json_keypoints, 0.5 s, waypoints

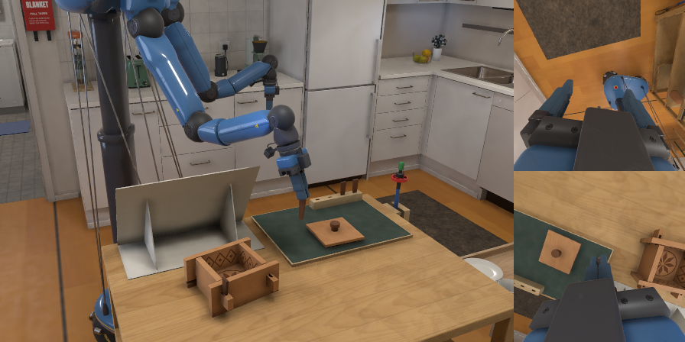R 567 -565 220, 29 -19 -94, -56 -83 0, 5. L 485 415 185, 0 0 -100, 0 -100 0, 94. Base. Camera 447 -1779 809, -1 92 -39, 100 1 1
{"right": {"points": [532.0, -541.8, 332.0, 573.9, -554.5, 219.6, 559.7, -575.3, 219.5]}, "left": {"points": [484.7, 414.6, 305.5, 484.9, 357.6, 185.4, 484.9, 471.6, 185.5]}, "base": [0.0, 0.0, 0.000]}

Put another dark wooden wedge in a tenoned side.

{"right": {"points": [456.9, -704.6, 299.6, 488.1, -732.5, 186.7, 471.4, -743.8, 186.6]}, "left": {"points": [484.8, 414.6, 305.4, 484.9, 357.7, 185.4, 484.9, 471.7, 185.4]}}
